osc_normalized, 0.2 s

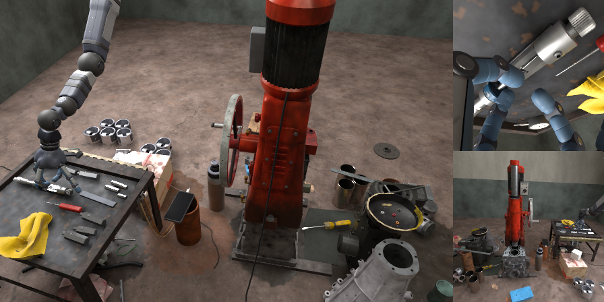R 557 -102 41, 30 -15 -94, 94 -9 32, 17, tips 0 -17 132, 115 0 129, 0 16 132, -33 0 147. Base. Camera 1245 678 907, -74 -14 -65, -18 98 0

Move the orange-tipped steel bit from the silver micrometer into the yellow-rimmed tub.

[0.002, -0.001, -0.038, 0.000, 0.000, 0.000, 0.77, 0.000, 0.000, 0.000, 0.000, 0.000, 0.000, 0.000, 0.000, 0.000, 0.000, 0.000, 0.000, 0.000, 0.000, 0.000]
